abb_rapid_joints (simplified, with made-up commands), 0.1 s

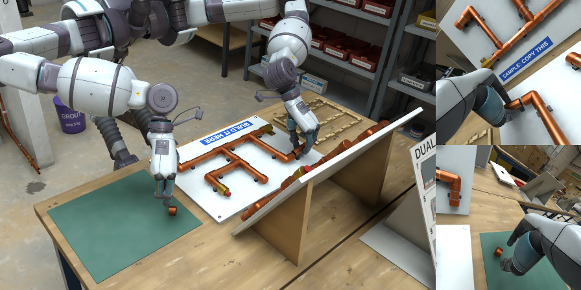R joints 148 54 -116 109 62 -82 99, 790 -324 869, 0 0 -100, 75 -66 0, 21, tips 22 29 153, 22 87 154, 9 54 92. L joints 145 40 -115 102 61 -66 72, 849 168 847, 1 15 -99, -100 -4 -1, 6, tips 21 -39 153, 24 -75 155, 9 -55 79. Torso joints 271. Base. Camera 1481 -783 1607, -61 55 -57, 65 76 4
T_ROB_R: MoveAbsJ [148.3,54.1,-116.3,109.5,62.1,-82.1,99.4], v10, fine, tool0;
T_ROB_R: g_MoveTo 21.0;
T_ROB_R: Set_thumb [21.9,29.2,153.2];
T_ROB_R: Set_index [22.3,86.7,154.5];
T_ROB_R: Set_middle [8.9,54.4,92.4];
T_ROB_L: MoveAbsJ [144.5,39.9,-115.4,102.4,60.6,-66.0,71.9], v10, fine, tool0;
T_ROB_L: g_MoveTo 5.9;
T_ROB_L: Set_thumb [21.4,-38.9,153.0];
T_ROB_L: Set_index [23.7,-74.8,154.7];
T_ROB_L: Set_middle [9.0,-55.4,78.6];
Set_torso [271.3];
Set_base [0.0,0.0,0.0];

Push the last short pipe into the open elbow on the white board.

T_ROB_R: MoveAbsJ [147.7,52.9,-116.0,108.0,62.1,-82.9,101.1], v60, fine, tool0;
T_ROB_R: g_MoveTo 20.9;
T_ROB_R: Set_thumb [22.3,28.9,153.2];
T_ROB_R: Set_index [22.2,86.5,154.4];
T_ROB_R: Set_middle [8.8,54.5,92.6];
T_ROB_L: MoveAbsJ [143.7,39.4,-115.4,102.2,59.3,-66.6,74.1], v40, fine, tool0;
T_ROB_L: g_MoveTo 0.0;
T_ROB_L: Set_thumb [23.0,-55.3,148.3];
T_ROB_L: Set_index [26.6,-58.4,149.3];
T_ROB_L: Set_middle [9.0,-54.6,79.1];
Set_base [0.1,-0.2,0.0];
